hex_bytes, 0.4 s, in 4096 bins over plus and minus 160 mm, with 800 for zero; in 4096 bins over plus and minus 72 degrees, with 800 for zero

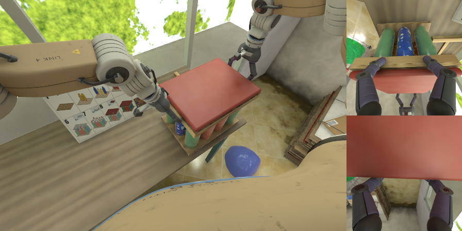R 293 447 514, -3 100 -2, -55 0 83, 84, tips 0 -50 145, 0 50 146. L -7 448 318, 37 90 24, -55 0 84, 84, tips 0 51 146, 0 -50 146. Base. Head -21 56. Camera 1484, 0 83 55, 100 0 0

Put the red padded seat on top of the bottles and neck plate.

7D57FC8158008008004FB80080080080080080082B80380B800800800738800800800800800800800800800800800
